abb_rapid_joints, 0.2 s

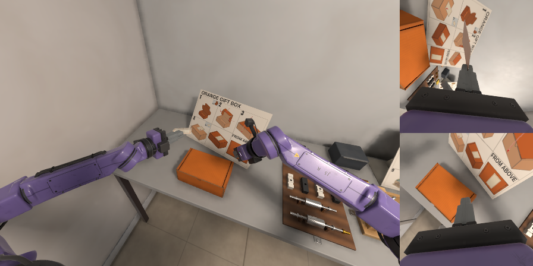R joints 74 35 108 104 40 82 4, 573 -29 203, 45 36 -82, 63 -77 0, 0. L joints 35 80 135 128 16 19 155, 561 205 270, 84 -51 -19, 26 8 96, 0. Torso joints 779. Base. Camera 132 19 683, 73 17 -66, 23 -97 0
T_ROB_R: MoveAbsJ [74.2,35.4,107.9,103.6,40.1,82.4,3.5], vmax, fine, tool0;
T_ROB_R: g_MoveTo 0.0;
T_ROB_L: MoveAbsJ [35.4,79.6,134.9,128.1,16.3,18.8,155.4], vmax, fine, tool0;
T_ROB_L: g_MoveTo 0.2;
Set_torso [779.1];
Set_base [0.0,0.0,0.0];

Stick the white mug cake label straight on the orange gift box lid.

T_ROB_R: MoveAbsJ [74.1,35.4,107.9,103.5,40.1,82.3,3.5], vmax, fine, tool0;
T_ROB_R: g_MoveTo 0.4;
T_ROB_L: MoveAbsJ [35.5,79.6,134.9,128.1,16.3,18.8,155.4], vmax, fine, tool0;
T_ROB_L: g_MoveTo 0.0;
Set_base [-0.3,0.0,0.0];
